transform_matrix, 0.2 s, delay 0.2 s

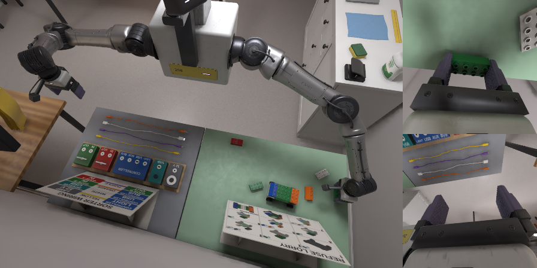R 315 -450 436, 0 0 -100, 0 -100 0, 94. L 379 743 35, 0 0 -100, -100 4 0, 62. Camera 689 231 1110, -40 -16 -90, -23 97 -7
right matrix: 1.000 0.001 0.000 0.315 0.001 -1.000 -0.002 -0.450 0.000 0.002 -1.000 0.436; gripper: 0.094
left matrix: -0.035 -0.999 -0.001 0.379 -0.999 0.035 0.001 0.743 -0.001 0.001 -1.000 0.035; gripper: 0.062

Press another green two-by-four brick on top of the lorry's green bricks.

right matrix: 1.000 0.000 0.000 0.316 0.000 -1.000 -0.001 -0.449 0.000 0.001 -1.000 0.435
left matrix: 0.372 -0.928 -0.005 0.398 -0.928 -0.372 -0.003 0.684 0.000 0.006 -1.000 0.088; gripper: 0.052
